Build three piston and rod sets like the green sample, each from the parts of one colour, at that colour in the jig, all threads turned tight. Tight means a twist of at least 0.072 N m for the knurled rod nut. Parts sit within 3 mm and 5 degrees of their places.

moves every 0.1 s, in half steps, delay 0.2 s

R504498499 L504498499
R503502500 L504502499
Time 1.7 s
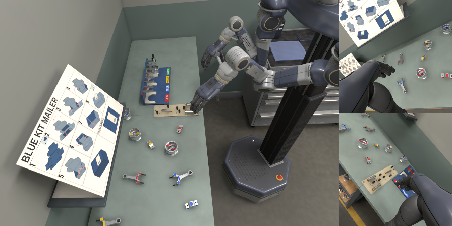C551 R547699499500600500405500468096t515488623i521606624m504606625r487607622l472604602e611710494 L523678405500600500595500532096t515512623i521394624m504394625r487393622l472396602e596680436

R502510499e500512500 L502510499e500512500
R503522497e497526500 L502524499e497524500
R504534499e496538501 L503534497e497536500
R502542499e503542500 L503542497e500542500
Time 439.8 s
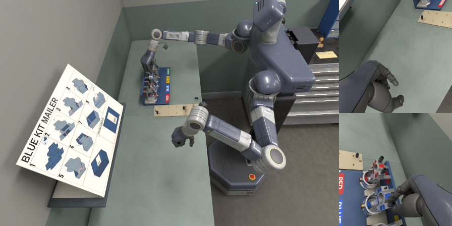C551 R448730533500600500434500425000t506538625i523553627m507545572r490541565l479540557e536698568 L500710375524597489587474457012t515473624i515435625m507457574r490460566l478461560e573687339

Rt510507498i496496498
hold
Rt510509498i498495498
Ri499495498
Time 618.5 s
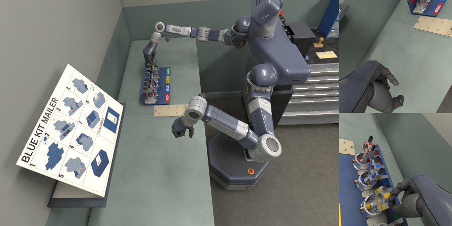C551 R449730556497600497428495431000t506540625i524555625m506544574r490541566l478540559e541702583 L500710387523597489586474457012t515473624i515435625m507457574r490460566l478461560e573687351

Rt509504499i496496498
Ri496496498
Rt508506498i496495498
Rt507506498
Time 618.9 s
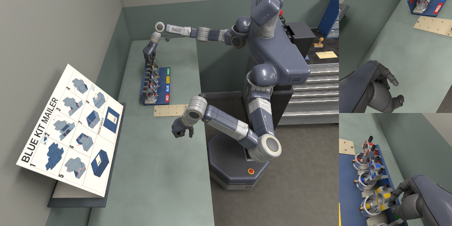C551 R449730556497600497428495431000t509537625i520558626m506544574r490541566l478540559e541702583 L500710387523597489586474457012t515473624i515435625m507457574r490460566l478461560e573687351

hold
Rt503498500i499502500
Rt502495500i499505500
Rt501496500i500505500
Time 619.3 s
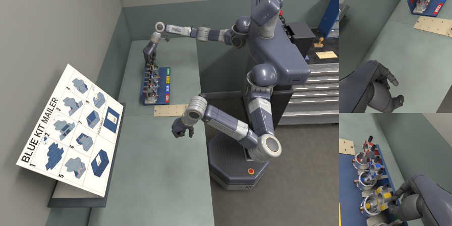C551 R449730557496600497428495431001t514535625i516559626m506544574r490541566l478540559e541702583 L500710387523597489586474457012t515473624i515435625m507457574r490460566l478461560e573687351

Rt496498500i505503500
Rt490502500i509499500
Rt488505500i511495500
Rt492507499i508494499
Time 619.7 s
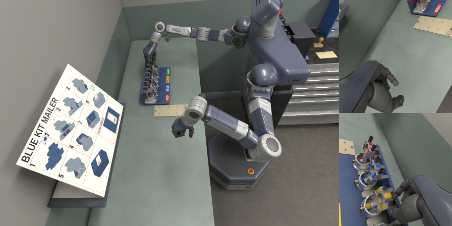C551 R449730556497600497428495431008t513531625i518563626m506544574r490541566l478540559e541702583 L500710387523597489586474457012t515473624i515435625m507457574r490460566l478461560e573687351

Rt498507499i502493499
Rt504508499i497493499
Rt507508499i495492498
Rt507504500i496495499
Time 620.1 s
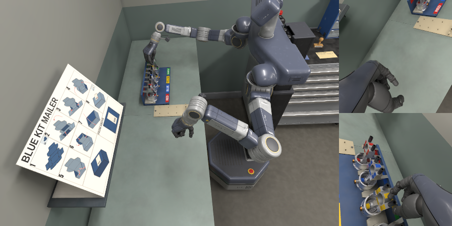C551 R449730556497600497428495431000t504538625i527556625m506544574r490541566l478540559e541702583 L500710387523597489586474457012t515473624i515435625m507457574r490460566l478461560e573687351

Ri497496499
Rt506503500i497497499
Rt507503499i497497498
Rt508504498i497497498
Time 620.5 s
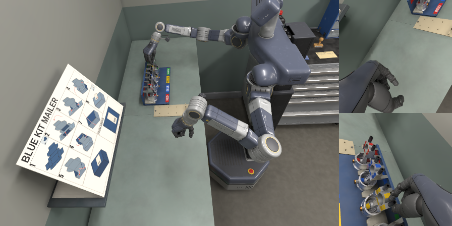C551 R449730556496600497428495431000t507539625i523555626m506544574r490541566l478540559e541702583 L500710387523597489586474457012t515473624i515435625m507457574r490460566l478461560e573687351

Rt508504498i496496498
Rt508505498i496495498
Rt508506498
hold
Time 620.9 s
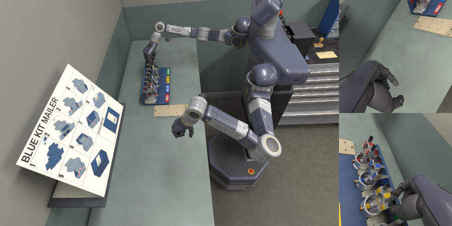C551 R449730556497600497428495431000t511536625i519558626m506544574r490541566l478540559e541702583 L500710387523597489586474457012t515473624i515435625m507457574r490460566l478461560e573687351

Rt504499500i499501500
Rt503496500i499504500
Rt501496500i499505500
Rt497497500i502503500
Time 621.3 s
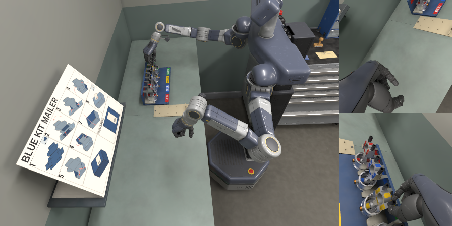C551 R449730557497600497428495431003t515534625i516560626m506544574r490541566l478540559e541702583 L500710387523597489586474457012t515473624i515435625m507457574r490460566l478461560e573687351

Rt491500500i507500500
Rt488504500i511497500
Rt489506500i510495500
Rt495507500i504494500
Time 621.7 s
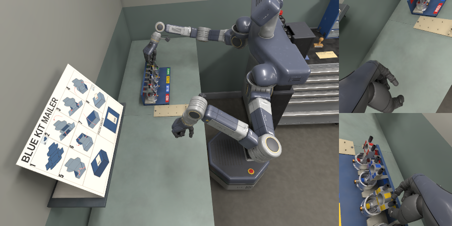C551 R449730556497600497428495431007t510531625i520563626m506544574r490541566l478540559e541702583 L500710387523597489586474457012t515473624i515435625m507457574r490460566l478461560e573687351

Rt502508499i498493499
Rt507509499i495492498
Rt508505499
hold
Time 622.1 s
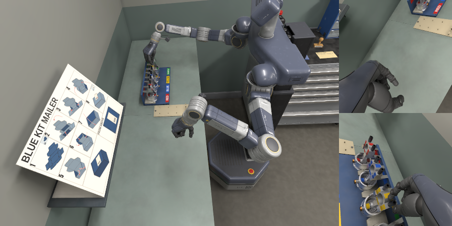C551 R449730556497600497428495431000t504540625i525555625m506544574r490541566l478540559e541702583 L500710387523597489586474457012t515473624i515435625m507457574r490460566l478461560e573687351

Ri498496499
Rt507503499i497496498
Rt507504499i496496498
Rt508504498i495496498
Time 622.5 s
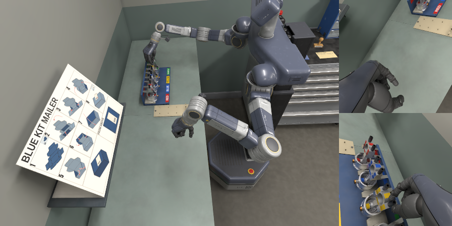C551 R449730556497600497428495431000t507539625i523556626m506544574r490541566l478540559e541702583 L500710387523597489586474457012t515473624i515435625m507457574r490460566l478461560e573687351

Rt508505498
Rt508506498i496495498
Rt507507498
Rt504500500i498501500
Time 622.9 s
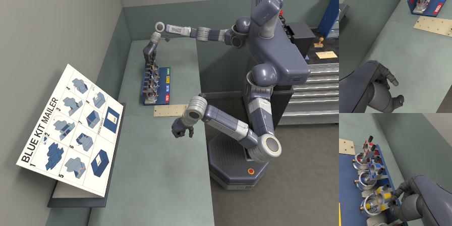C551 R449730556497600497428495431001t511536625i518558626m506544574r490541566l478540559e541702583 L500710387523597489586474457012t515473624i515435625m507457574r490460566l478461560e573687351

Rt503497500i500503500
Rt502496500i499505500
Rt500497500i501504500
Rt494499500i505502500
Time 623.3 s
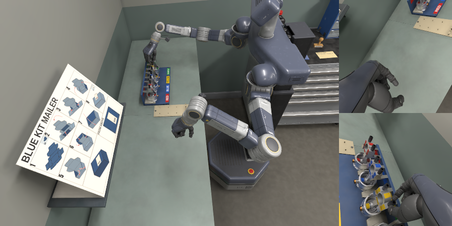C551 R449730556497600497428495431004t515533625i516560626m506544574r490541566l478540559e541702583 L500710387523597489586474457012t515473624i515435625m507457574r490460566l478461560e573687351

Rt490502500i510498500
Rt488505500i511495500
Rt493507500i507494500
Rt500508499i501493499
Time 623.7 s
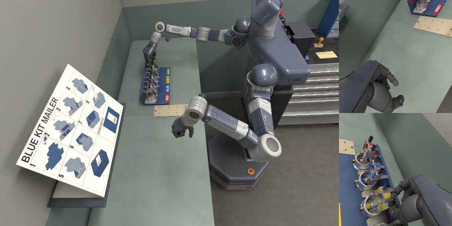C551 R449730556497600497428495431006t508532625i523562626m506544574r490541566l478540559e541702583 L500710387523597489586474457012t515473624i515435625m507457574r490460566l478461560e573687351

Rt505508499i496492498
Rt507508499i495492498
Rt506504500i496496499
Rt506503500
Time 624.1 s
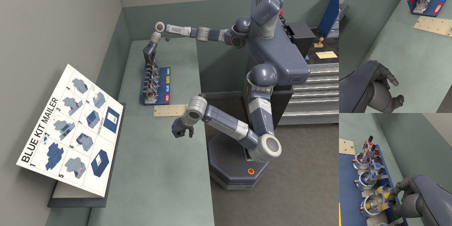C551 R449730556497600497428495431000t505540625i525555625m506544574r490541566l478540559e541702583 L500710387523597489586474457012t515473624i515435625m507457574r490460566l478461560e573687351

Rt507503499
Rt507503499i497497499
Rt508504498i496497498
Rt508505498i495496498
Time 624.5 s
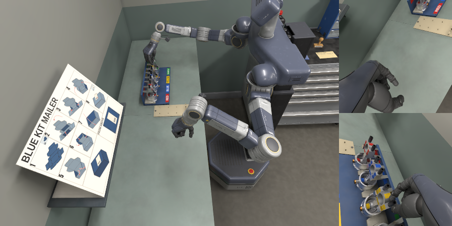C551 R449730556497600497428495431000t507538625i523555626m506544574r490541566l478540559e541702583 L500710387523597489586474457012t515473624i515435625m507457574r490460566l478461560e573687351

Rt508506498i496495498
Rt507507498
Rt506507498
Rt503499500i499502500
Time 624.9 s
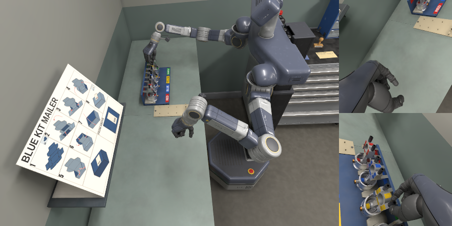C551 R449730556497600497428495431001t512535625i517558626m506544574r490541566l478540559e541702583 L500710387523597489586474457012t515473624i515435625m507457574r490460566l478461560e573687351

Rt502496500i499505500
R503500500
Rt496497500i503503500
Rt491501500i509499500
